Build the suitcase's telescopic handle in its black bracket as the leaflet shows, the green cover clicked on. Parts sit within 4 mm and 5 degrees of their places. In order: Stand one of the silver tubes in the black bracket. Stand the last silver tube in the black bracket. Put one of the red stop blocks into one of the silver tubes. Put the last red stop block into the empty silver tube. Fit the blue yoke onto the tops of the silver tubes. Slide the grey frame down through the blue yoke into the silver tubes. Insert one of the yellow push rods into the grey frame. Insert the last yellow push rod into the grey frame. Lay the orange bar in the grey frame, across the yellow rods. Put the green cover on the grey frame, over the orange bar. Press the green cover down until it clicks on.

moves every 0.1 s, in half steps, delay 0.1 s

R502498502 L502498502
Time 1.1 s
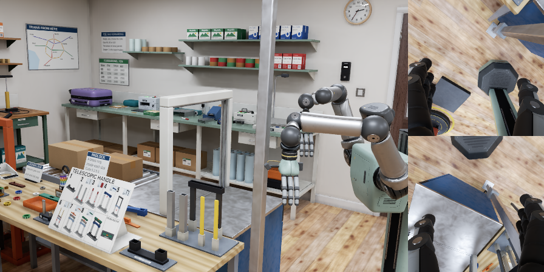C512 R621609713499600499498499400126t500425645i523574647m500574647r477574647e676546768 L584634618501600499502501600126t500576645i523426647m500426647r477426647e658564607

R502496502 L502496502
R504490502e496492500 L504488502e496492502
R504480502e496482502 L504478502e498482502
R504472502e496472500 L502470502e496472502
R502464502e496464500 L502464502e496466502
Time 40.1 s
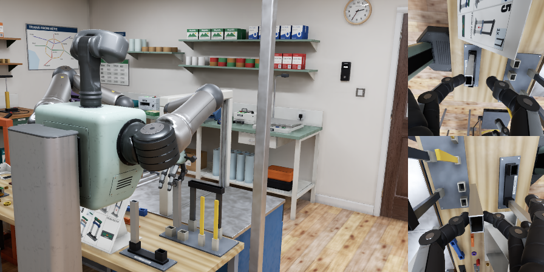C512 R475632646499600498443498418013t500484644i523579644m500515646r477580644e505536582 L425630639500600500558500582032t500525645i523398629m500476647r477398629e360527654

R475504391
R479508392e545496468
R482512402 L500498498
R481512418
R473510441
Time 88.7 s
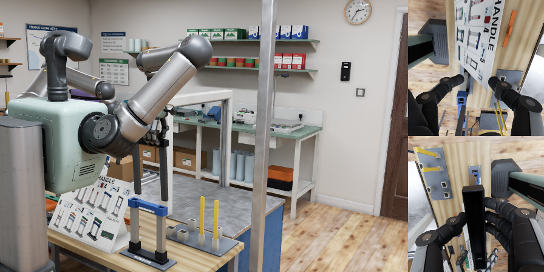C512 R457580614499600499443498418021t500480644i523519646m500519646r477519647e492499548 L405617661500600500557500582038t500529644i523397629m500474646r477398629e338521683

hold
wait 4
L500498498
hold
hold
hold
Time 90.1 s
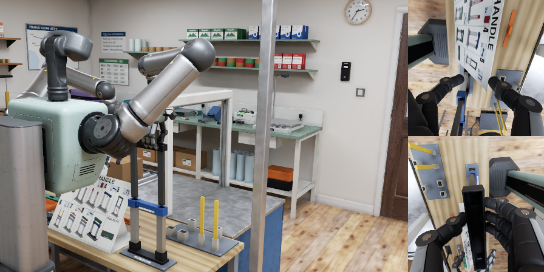C512 R456584614496600497443496418021t500480644i523519646m500519646r477519647e494501549 L405617661500600500557500582038t500529644i523397629m500474646r477398629e338521683

R498514498
R498514496
R498512498
R498506498
hold
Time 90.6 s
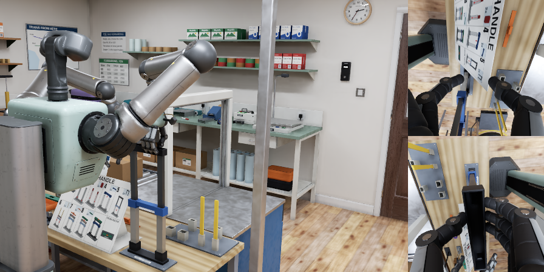C512 R456588614496600497443496418021t500480644i523519646m500519646r477519647e495502551 L405617661500600500557500582038t500529644i523397629m500474646r477398629e338521683

hold
R498522498
R498548498
R498562498
R500568498e514526529
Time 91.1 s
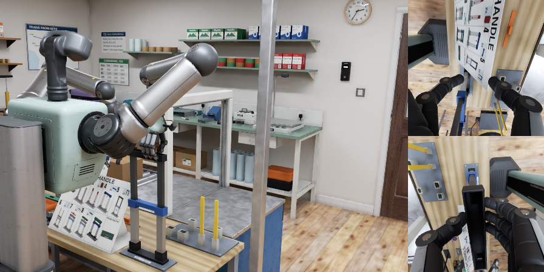C512 R456596614496600497443496418021t500480644i523519646m500519646r477519647e497505553 L405617661500600500557500582038t500529644i523397629m500474646r477398629e338521683

R498570498e514526529
R496572498e515532533
R496570496e515536533
R498568496e513536533
R498566498e511536533
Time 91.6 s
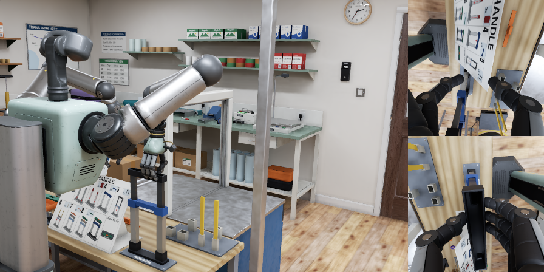C512 R456616614496600497443495418021t500480644i523519646m500519646r477519647e501513562 L405617661500600500557500582038t500529644i523397629m500474646r477398629e338521683

R498560498t500535481r500477489e509534531
R498546498e508528523
R498530498e505520516
R498516498e503512508
Re502504502
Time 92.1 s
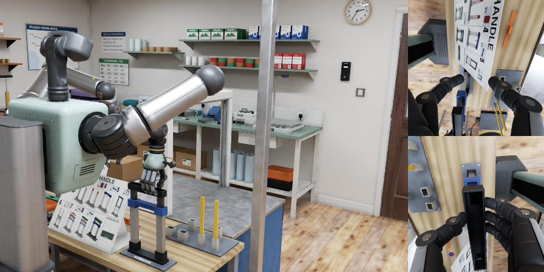C512 R456629614497600497443496418021t500480644i523519646m500519646r477518646e503521569 L405617661500600500557500582038t500529644i523397629m500474646r477398629e338521683

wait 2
Rt500530485i500483494m500480492r500482493
Rt500525491i500497500m500489498r500496499
Rt500500504i500521506m500510504r500519506
Rt500467507i500562497m500533505r500559498
Rt500448502i500571487m500547500r500571487
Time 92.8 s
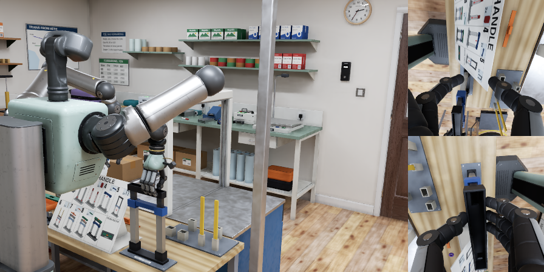C512 R456629614496600497443496418023t500481645i523523649m500522648r477523649e503521569 L405617661500600500557500582038t500529644i523397629m500474646r477398629e338521683

Rt500450498
Rt500466494m500528495
Rt500482495i500513491m500513496r500513491
Rt500491497i500510492r500510493
Rt500495498i500508494r500508494
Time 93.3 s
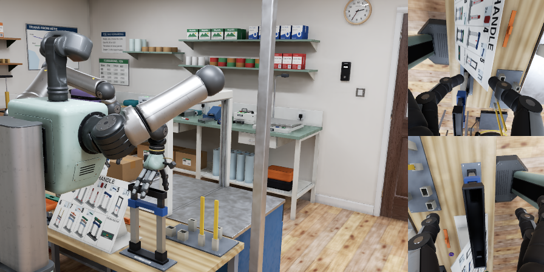C512 R456629614496600497443496418125t500429647i523594636m500572648r477593636e503521569 L405617661500600500557500582038t500529644i523397629m500474646r477398629e338521683

Ri500506496r500506495
hold
R500490498
R500478498
R500468498
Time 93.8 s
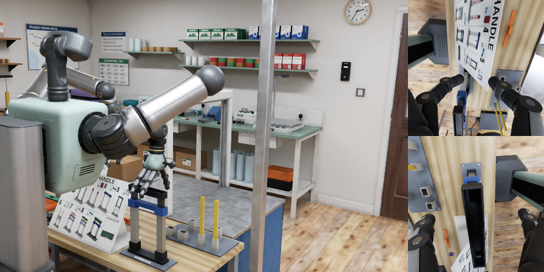C512 R456629614496600497443496418126t500425645i523602630m500574647r477602629e503521569 L405617661500600500557500582038t500529644i523397629m500474646r477398629e338521683

R502462500t500502500m500498500
R515464511t500505500m500495500
R534468525498500502500t500508500m500492500
R557474539496500502500t500510500m500490500e496492496
R572480552t500510500m500489500e494494505
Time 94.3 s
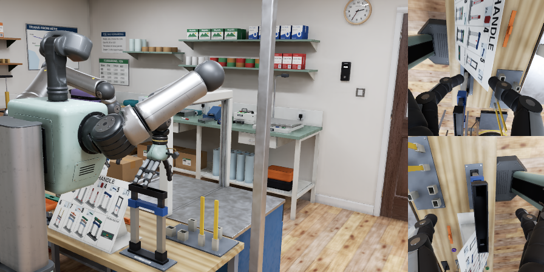C512 R460620617496600497443495418122t500429645i523601631m500569647r477603629e503517564 L405617661500600500557500582038t500529644i523397629m500474646r477398629e338521683

R575492559496500500500t500509500m500489500e494502522
R575506561496500502500t500507500m500489500e493510538
R569526562496500502500t500506500m500489500
R563542562t500506499m500489500e497542558
R563550558498500500500t500507499m500489500e501556558
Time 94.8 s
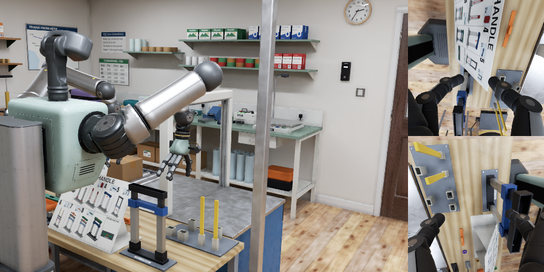C512 R480620633494600492444490418093t500441646i523601631m500552647r477603629e501518571 L405617661500600500557500582038t500529644i523397629m500474646r477398629e338521683

R566548550498500500500t500508499m500489500
R567538542498500500500t500508500m500488500
R563528534t500509500m500488500
R548516524t500509500m500488500e497536530
R531510515t500509500m500488500
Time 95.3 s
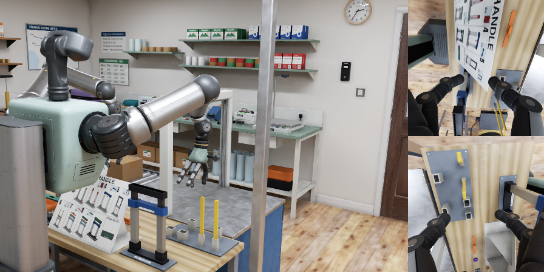C512 R499631646493599490444487418067t500451645i523601631m500536647r477603629e500530584 L405617661500600500557500582038t500529644i523397629m500474646r477398629e338521683

R516504505t500509500m500494500
Rt500509500m500494500
R498498498500500500500t500511500m500496500
Rt500512500
Rt500512500
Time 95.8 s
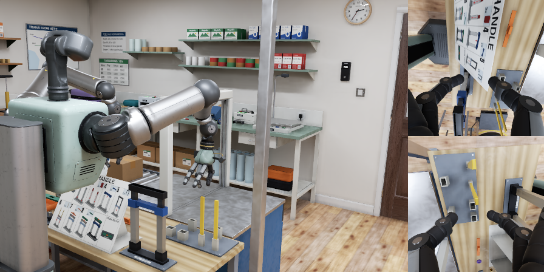C512 R503633648493599490444488418043t500463645i523601631m500524647r477603629e500533586 L405617661500600500557500582038t500529644i523397629m500474646r477398629e338521683

Rt500505498i500501499m500491497r500499501
Rt500520493i500499501m500470486r500496503
R498500496t500502500i500502498m500499500r500501500
R499510494t500502501m500505503r500501499
R499522494t500499503
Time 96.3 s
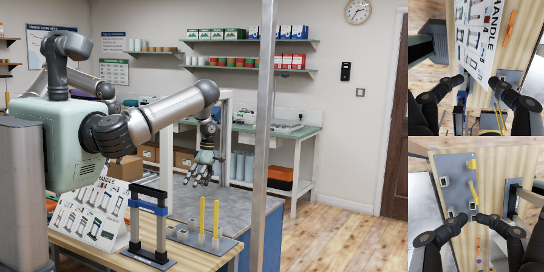C512 R503633648493599490444488418007t500480642i523600631m500505640r477601630e500533586 L405617661500600500557500582038t500529644i523397629m500474646r477398629e338521683

R501528492500502500500t500502501
R501528492t500507498i500500499m500489496r500497502
R499530492t500515494i500498502m500476489r500496504
R497532494t500501500i500503498m500500501r500501500
R499530494t500497502m500511504e505530506
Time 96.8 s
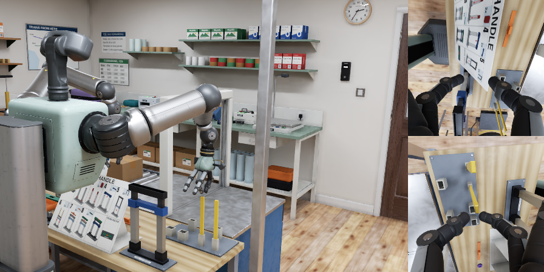C512 R503641647493599490443487419006t500483643i523598633m500507643r477600631e502537586 L405617661500600500557500582038t500529644i523397629m500474646r477398629e338521683

R497528494e508534503
R497522494i500503497m500512505e506528503
Rm500513506
Rm500515508 L502500500
Ri500503497m500518508
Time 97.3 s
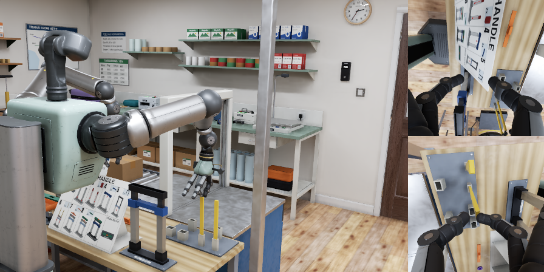C512 R503644646493599490443488419009t500481645i523600631m500508641r477603629e503542586 L405617661500600500557500582038t500529644i523397629m500474646r477398629e338521683

R500516496t500497500m500522509
R500506496t500496500m500525509
R500492496t500496500m500526509
R500480498m500513503
R500466500m500495498
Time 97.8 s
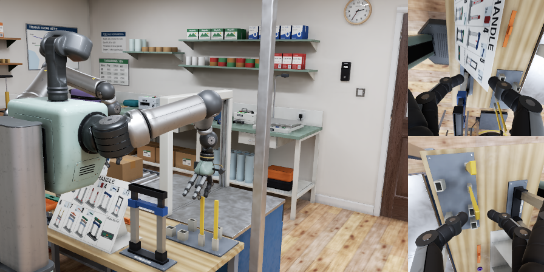C512 R503644646493599489443487419034t500478645i523600632m500530650r477603629e503542586 L405617661500600500557500582038t500529644i523397629m500474646r477398629e338521683

R498476498m500489497
Rm500491497
hold
Rm500497499
hold
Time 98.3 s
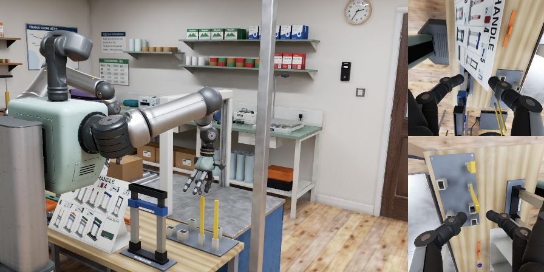C512 R504640647493599490443488419029t500477645i523600632m500523647r477603629e503539585 L405617661500600500557500582038t500529644i523397629m500474646r477398629e338521683

Rm500499500
hold
hold
hold
hold
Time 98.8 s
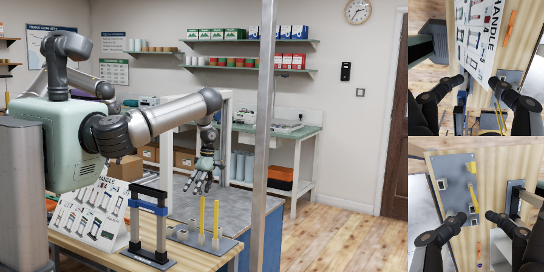C512 R504640647493599490443488419027t500477645i523600632m500522646r477603629e503539585 L405617661500600500557500582038t500529644i523397629m500474646r477398629e338521683

hold
hold
hold
hold
R497508494t500502500i500503497m500498500
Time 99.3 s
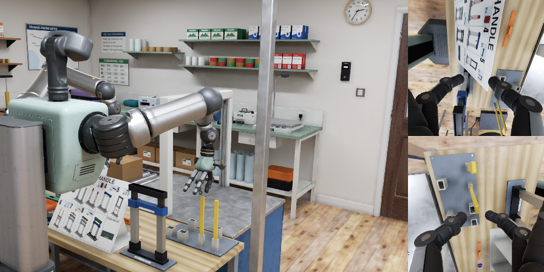C512 R504640647493599490443487419027t500477645i523600632m500522646r477603629e503539585 L405617661500600500557500582038t500529644i523397629m500474646r477398629e338521683

R495516490t500504499i500502498m500494498
R497522492t500515495i500500499m500478492r500497502
R497524494t500501500i500503497m500499500r500500499
R496522496t500510497i500502498m500487496r500498502
R498516496t500494502i500507494m500510504r500502498
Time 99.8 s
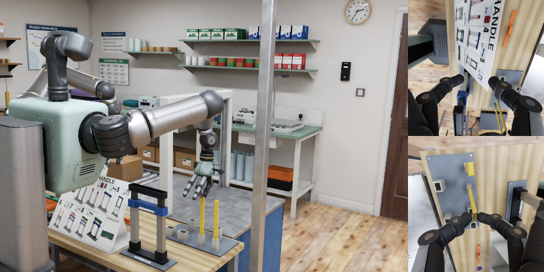C512 R503645645493599490443487419009t500484643i523598634m500511643r477601630e504542585 L405617661500600500557500582038t500529644i523397629m500474646r477398629e338521683

R498506498m500508503
Ri500504496
hold
Rr500502498
Ri500501499
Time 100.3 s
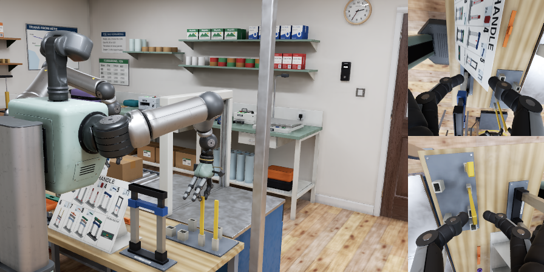C512 R503647645493599490443488419022t500479645i523602630m500519647r477598633e504543585 L405617661500600500557500582038t500529644i523397629m500474646r477398629e338521683

Rr500502498
hold
hold
Rr500503498
hold
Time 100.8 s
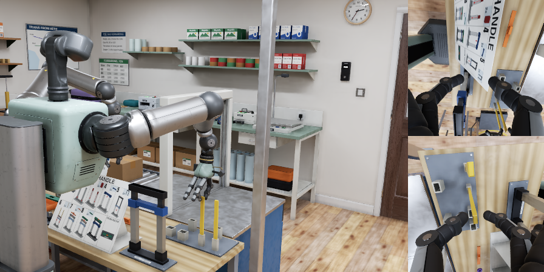C512 R503647645493599490443487419022t500479645i523603629m500519647r477596635e504543585 L405617661500600500557500582038t500529644i523397629m500474646r477398629e338521683

Rr500504497
Rt500502500m500497500r500505496
R500498498t500504500m500495500
R500496500m500495500
Rt500504500m500495500
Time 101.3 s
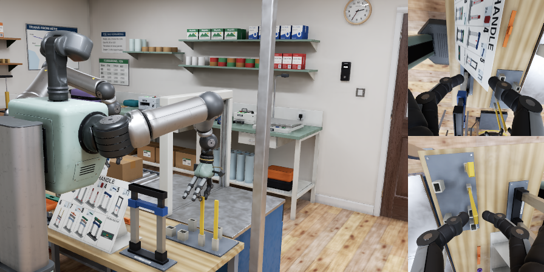C512 R503647645493599490443487419017t500481645i523603629m500516647r477602630e504543585 L405617661500600500557500582038t500529644i523397629m500474646r477398629e338521683

R500498498t500504500m500495500
Rt500504500m500495500
Rt500504500m500495500
Rt500504501m500495500
R498494498t500504501m500494500
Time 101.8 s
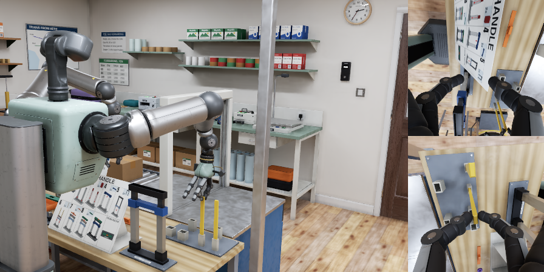C512 R503646645493599490443487419006t500486645i523603629m500510647r477603629e504543585 L405617661500600500557500582038t500529644i523397629m500474646r477398629e338521683

R498484498t500505498i500499501m500491496r500499500
R498472498t500522488i500496504m500466478r500497503
R498462498t500536474i500494505m500451454r500494505
R498452498t500540468i500494505m500448443r500494505
R498444498i500494505m500447443r500494505
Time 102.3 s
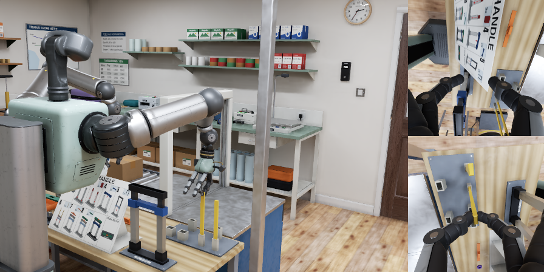C512 R503640645493599490443488419000t500489644i523599633m500507646r477599632e504540584 L405617661500600500557500582038t500529644i523397629m500474646r477398629e338521683

R495438494i500494505r500494505
R487434483t500538470i500493505r500493505
R480428474t500537471i500493505e494452475
R475416468e486434471
R471408461i500496503r500495503e483430464
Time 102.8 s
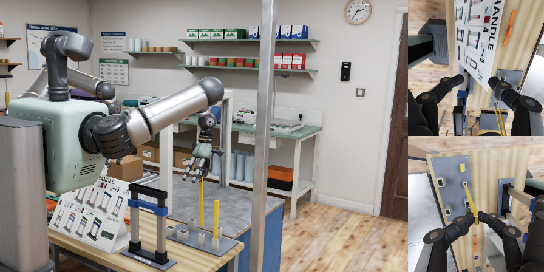C512 R500622642493599490443488419000t500491643i523590639m500507646r477590639e503530579 L405617661500600500557500582038t500529644i523397629m500474646r477398629e338521683

R469406461r500494503e477430464
R469406461498500500500i500499500r500494503e473432464
R469408461i500501499r500495502e467432463
R467408461r500495502e465436461
R465410461r500495502e459436460
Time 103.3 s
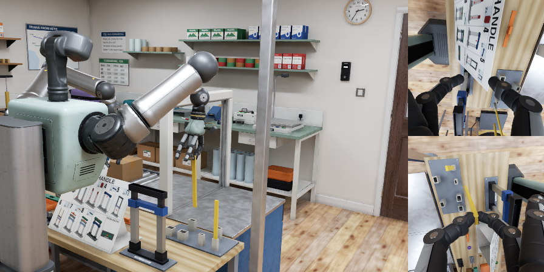C512 R492597632493599490443488419000t500491643i523585643m500507646r477582643e497510566 L405617661500600500557500582038t500529644i523397629m500474646r477398629e338521683

R459412458e459442458
R454416456e463452459
R446422453e458452456
R438432453e460458454
R430446452e472472457
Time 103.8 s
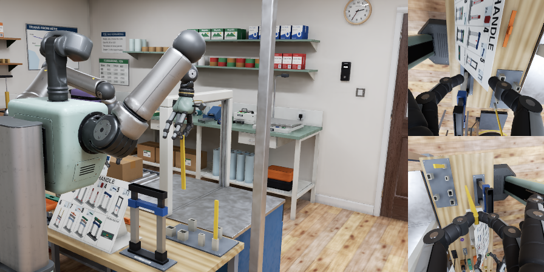C512 R480574620493599490443488419000t500491643i523584643m500507646r477578645e487495553 L405617661500600500557500582038t500529644i523397629m500474646r477398629e338521683

R428464454
R435484460
R452504472
R471512484
R489508493
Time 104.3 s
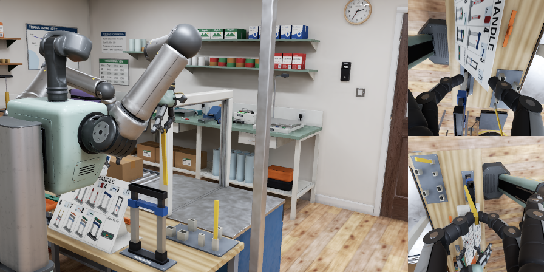C512 R463569611493599490443488419000t500491643i523584643m500507646r477578645e484492543 L405617661500600500557500582038t500529644i523397629m500474646r477398629e338521683

R496502496500500500500
hold
hold
R498498500496500504500
R498498502494500505500
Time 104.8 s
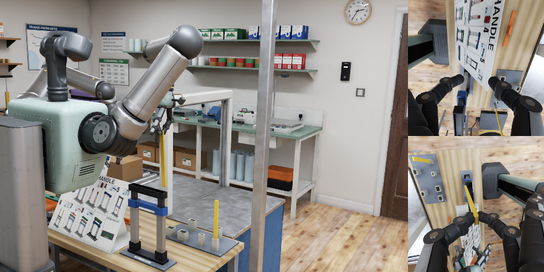C512 R463570610493599490443487419000t500491643i523584643m500507646r477578645e485492542 L405617661500600500557500582038t500529644i523397629m500474646r477398629e338521683

R498500502494498503500
R498500502494498503500t500537472m500447442
hold
hold
hold
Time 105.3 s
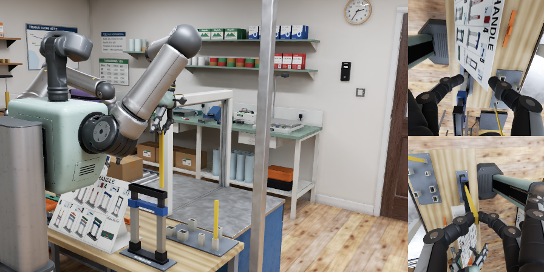C512 R462570611489598484445481419000t500491643i523584643m500507646r477578645e484492546 L405617661500600500557500582038t500529644i523397629m500474646r477398629e338521683

R497504494
R497510492
R497520494
R498528496
R498528498
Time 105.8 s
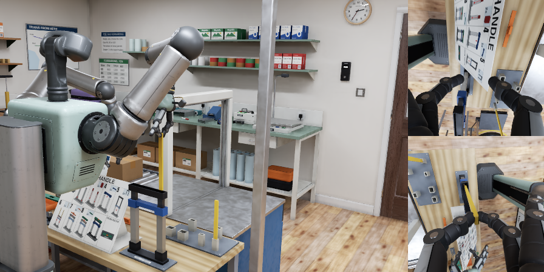C512 R462573610490598485444481419000t500491643i523584643m500507646r477578645e486493546 L405617661500600500557500582038t500529644i523397629m500474646r477398629e338521683

R498524498
R498518498
R498514498
R498512496
R498512498e504502502
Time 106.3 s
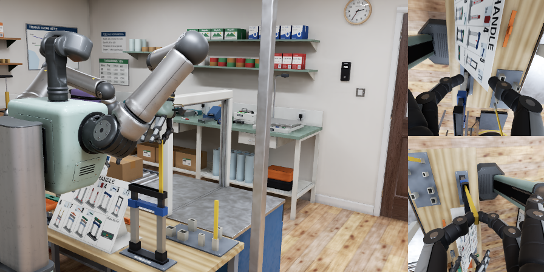C512 R462579610490598484444481419000t500491643i523584643m500507646r477578645e489496547 L405617661500600500557500582038t500529644i523397629m500474646r477398629e338521683

R498508498e500500502
hold
hold
hold
R498524498
R498550498
